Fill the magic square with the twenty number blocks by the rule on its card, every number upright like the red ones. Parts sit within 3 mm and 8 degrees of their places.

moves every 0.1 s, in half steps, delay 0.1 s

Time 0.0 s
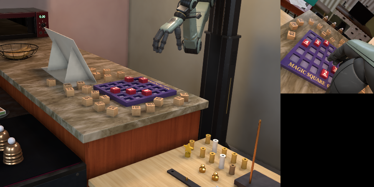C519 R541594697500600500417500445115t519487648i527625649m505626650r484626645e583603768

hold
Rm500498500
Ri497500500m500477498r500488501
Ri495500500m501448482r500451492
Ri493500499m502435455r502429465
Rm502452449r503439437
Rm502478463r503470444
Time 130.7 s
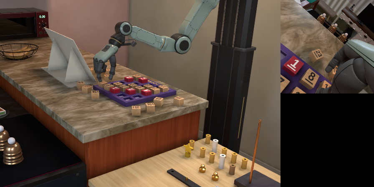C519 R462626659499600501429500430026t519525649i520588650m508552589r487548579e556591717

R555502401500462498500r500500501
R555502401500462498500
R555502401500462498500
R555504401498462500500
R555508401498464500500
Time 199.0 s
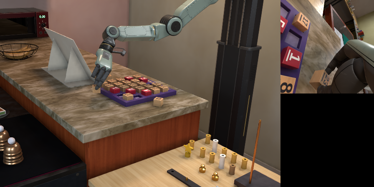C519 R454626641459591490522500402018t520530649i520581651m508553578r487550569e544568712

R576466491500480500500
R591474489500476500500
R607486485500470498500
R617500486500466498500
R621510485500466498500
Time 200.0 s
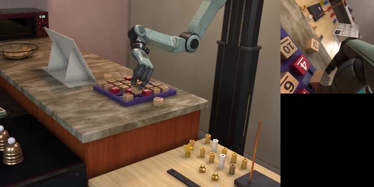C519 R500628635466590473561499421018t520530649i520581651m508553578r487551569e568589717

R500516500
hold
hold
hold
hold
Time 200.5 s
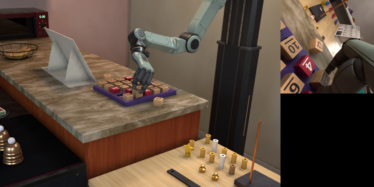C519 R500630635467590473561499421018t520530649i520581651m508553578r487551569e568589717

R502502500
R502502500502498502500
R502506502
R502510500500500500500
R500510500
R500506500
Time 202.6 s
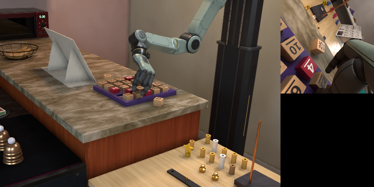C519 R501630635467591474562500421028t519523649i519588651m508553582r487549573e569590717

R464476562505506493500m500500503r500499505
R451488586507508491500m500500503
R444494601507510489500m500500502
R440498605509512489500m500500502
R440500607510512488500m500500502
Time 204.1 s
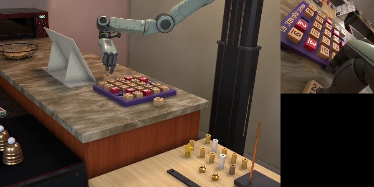C519 R461629709491599495539499408027t520524649i519588650m508552589r487548579e535567742

hold
R500500498
hold
hold
R500520500500502500500t500502500i500499500
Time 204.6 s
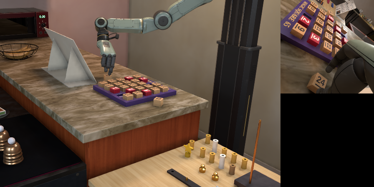C519 R459631711492600496538500408027t520524649i519588650m508552589r487548579e533564743

R500536498t500505500i500496500
R500528498t500505500
R500510498t500505500i500496500
R500502500t500505500i501496500
Rt500504500i501496500
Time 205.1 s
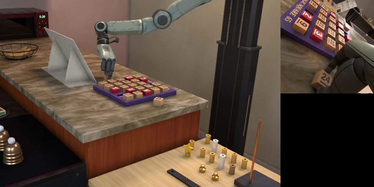C519 R459636711492600497537500407019t520530649i520584650m508552589r487548579e532562743

Rt500501500i500499500
Rt500504499i500496499m500500498r500500499
R500494500t500506498i500494498m500499496r500500496
R500486500t500507499i500493499
R500472500i501494499m500500496r500500496
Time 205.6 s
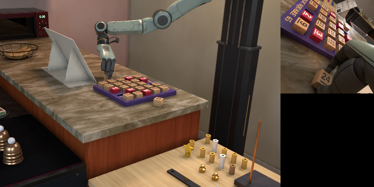C519 R459636711492600497537500407017t520531649i520583650m508552587r487548577e532563743

R502464500t501507499m500500496r500500497
R502476500m500500496r500500497
R500492500m500500496r500500497
hold
Rm500501497r500501498
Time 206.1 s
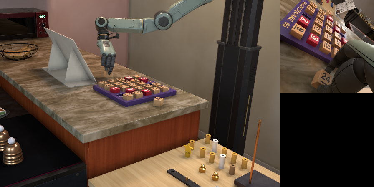C519 R459630711492600496537500407016t520532649i520583650m508552581r487548573e533564743

R502498498500502500500
R506482483500510500500
R511466464500518500500m500501499r499501498
R518464443500528500500
R522470428500534500500
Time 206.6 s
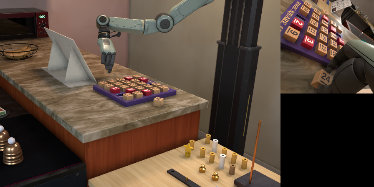C519 R460626707492600497531500405017t520532649i520583650m508553578r487550570e536569742

R525478418500540498500
R528488401500550498500
R533498388500558500500
R534500384498560500500
R534500386498558500500
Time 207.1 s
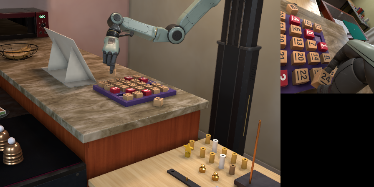C519 R468621680492600502482501402017t520532649i520583650m508554578r486550569e556585729

R531500391498554500500
R530500395498552500500
R528500397498552500500
R528502399500552502500
R526510410500546502500
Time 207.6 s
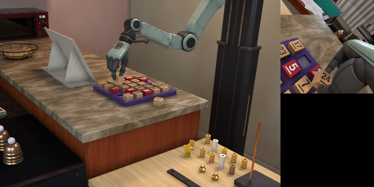C519 R477621651495600504436500423017t520532649i520583650m508554578r486550569e567588716

R522524428500536502500
R514536454500524500500
R505540481498510500500
R500530498
R500514502
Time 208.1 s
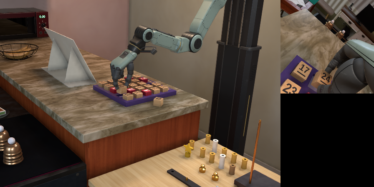C519 R481629637496600505420500441017t520532649i520583650m508554578r486550569e570588710

R500502500500500500500
hold
hold
R500506500
R500510500
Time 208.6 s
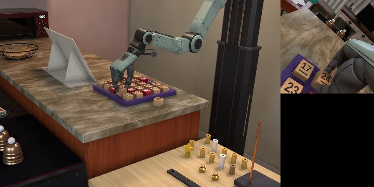C519 R481630637496600505420500441017t520532649i520583650m508554578r486550569e570588710

R500508502
R500504500
hold
hold
R500504500t501505499i500495499r500501500
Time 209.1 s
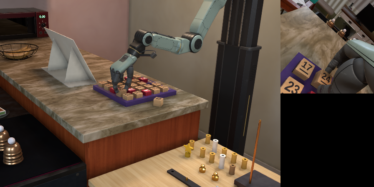C519 R481631637496600505420500441017t520532649i520583650m508554578r486550569e570588710

Rt500502500i500498500r500501500
R500504498t500499500i500501500r500499500
R499502496r500499500
R497502496t500499500i500501500
R495498497t500498500i500501500
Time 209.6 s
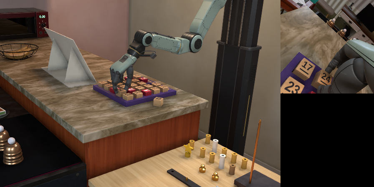C519 R481632637496600505420500440019t519531649i520584650m508554578r486550569e570588710

R494492497t500497500i500503500
R497486496500502502500t500496500i500504500
R509480495502508502500i500502500
R527476490505518503500t500497500m500499502r500500502
R552480483509536505500m500499506r500499506
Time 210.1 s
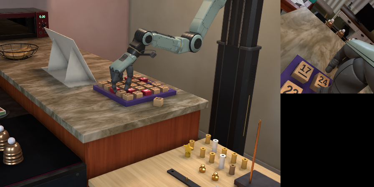C519 R481629636495600506418500443025t519527649i520588650m508554578r486550569e570587709

R575486475513550504500m500500507r501499507
R585494470517558504500m500500507r501499507
R587498470517560504500m500500506r500500505
R587500470518560501500
R587502470518560499500r500500502
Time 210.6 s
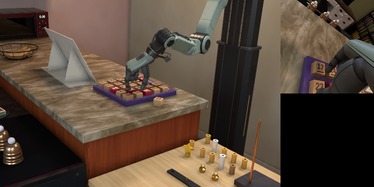C519 R502626630498598520401500490026t519525649i520588650m508553588r487549578e581584694

R579504473518556497500
R571510476516552498500
R556516482512542496500
R540524486508528497500
R523520495506516497500m499500501
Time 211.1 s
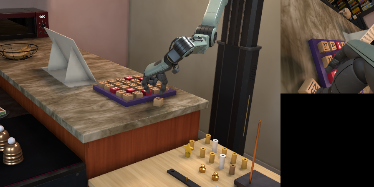C519 R521629624511595530406500535026t519525649i520588650m508553589r487549579e582570676

hold
R500500500
hold
Rt500502500
R500512500t500505500i500496500
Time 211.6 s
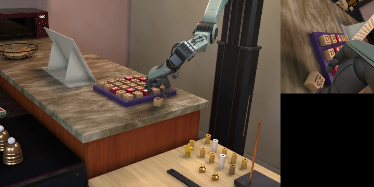C519 R523631624513594531408500540026t519525649i520588650m508553590r487549579e582568675

R500530502t500506500i500495500
R500532502t500506500i500495500
R500518500t500505500i500495500
Rt501501500i500499500
Rt501504499i500495499m500500499r500500499
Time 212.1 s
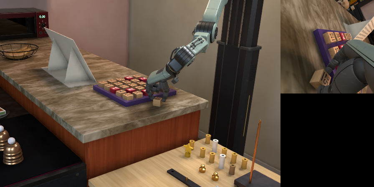C519 R523636624513594532408500540018t519531649i520584650m508553590r487549579e581567674

Rt501506498i501493498m500500496r500500496
hold
R500496500t501507499i501493499m500500496r500500496
R500490500t501507499m500500496r500500497
R500478500r500500497
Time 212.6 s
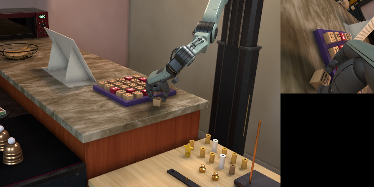C519 R523635624513594531408500540017t519532649i520582650m508553584r487549574e582568674

R500466502m500500496r500500497
R500468500m500500496r500501497
hold
R500498500m500501497r500501498
hold
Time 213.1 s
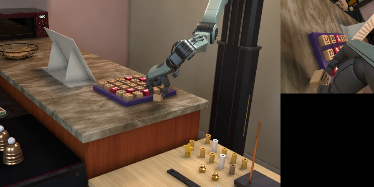C519 R524630624513594531408500540017t519532649i520583650m508553579r487550570e582569675

hold
R499490504500496500500
R499476510500486500500r500501499
R499472518500476500500
R500476526500468500500
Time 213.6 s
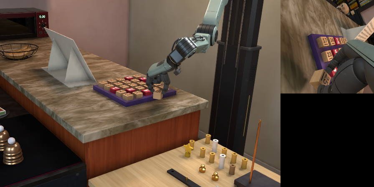C519 R523626626510594532405500530017t519532649i520583650m508554578r487551569e584574680

R500480528500464500500
R499482533502458500500
R497484537502452500500
R498488541500448500500
R498494545500444500500
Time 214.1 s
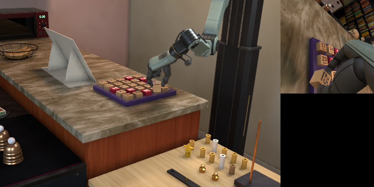C519 R522622634498594534400500494017t519532649i520583650m508554578r487551569e589587693

R499498549500440500500
R497500549500438500500
R497502549500438500500
R497502549500440502500
R497500551500440502500
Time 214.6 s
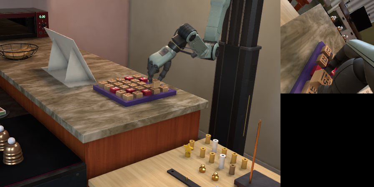C519 R520621648477594526423499436017t519532649i520583650m508554578r487551569e598601721

R497500551500438500500
R495502551500438498500
R495502549500440500500
R495500547500442500500
R495500547500442500500
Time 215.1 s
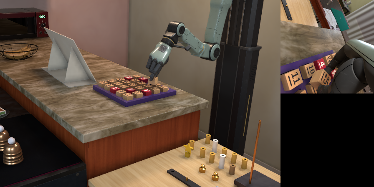C519 R519621659467594511466499406017t519532649i520583650m508554578r487551569e601604734

R495502547500440500500
R493502549502440498500
R491502552502440498500
R491506550502438498500
R493512549502438498500
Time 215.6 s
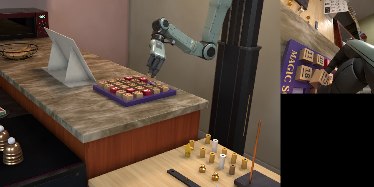C519 R517621673466593489528499404017t519532649i520583650m508554578r487551569e595603738

R492518546502444498500
R493526537502454498500
R495534523504470497500
R497534510504486499500
R501522504502496500500
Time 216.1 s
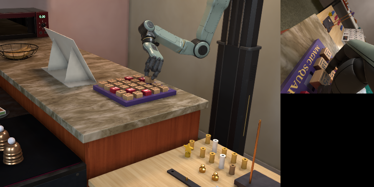C519 R516629681473594478560499420017t519532649i520583650m508554578r487551569e587601738

hold
hold
hold
R500504500
R500506500
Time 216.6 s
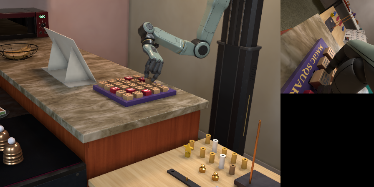C519 R516630681473594478560499420017t519532649i520583650m508554578r487551569e587601738

R502506500
R502504500
R500502500
hold
hold
R500502500t500503499i500496499
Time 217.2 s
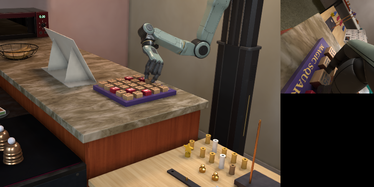C519 R516631681473594478560499420017t519532649i520583650m508554578r487551569e588602738

Rt501500500i500499500
R502502498t500499500i500501500
R503500495
Rt500499500i500501500
Rt500499500i500502500
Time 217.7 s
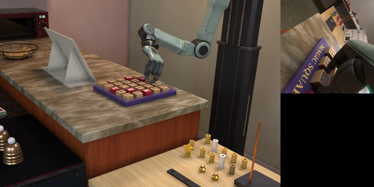C519 R516631681473594479560499420020t519530649i520584650m508554578r487551569e588602738

Rt500499500
hold
hold
R500478500498500502500t500498500i500503500
R500452500497500505500t500494500i499507500m500499503r500499503
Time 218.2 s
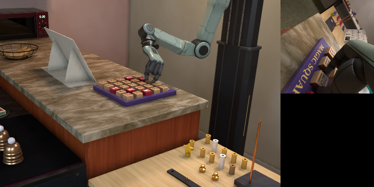C519 R516629681472593478560499420022t519529649i520586650m508554578r487551569e588602738

R502418502495500509500t500493500i499505500m500499507r500499506
R502394502493500511500t500495500m500500507r500498508
R502408502495500509500m500500507r500499506
R500440500497498505500i500499500m500500503r500499505
R500472500498498502500i500499500m500500503
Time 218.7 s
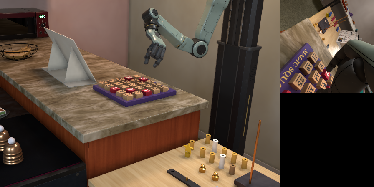C519 R517608681465590474560500420030t519523649i519591650m508553586r487549577e584601738

Rm500500502
Rm500500502
Rm500500502
hold
hold
hold
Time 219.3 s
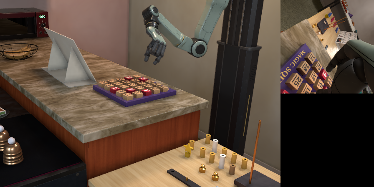C519 R516606681465590473561500420030t519522649i519590650m508552589r487548579e583600737

hold
hold
hold
hold
hold
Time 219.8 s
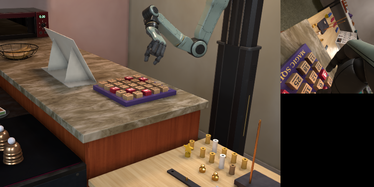C519 R516606681465590473561500420030t519522649i519590650m508552589r487548579e583600737

done
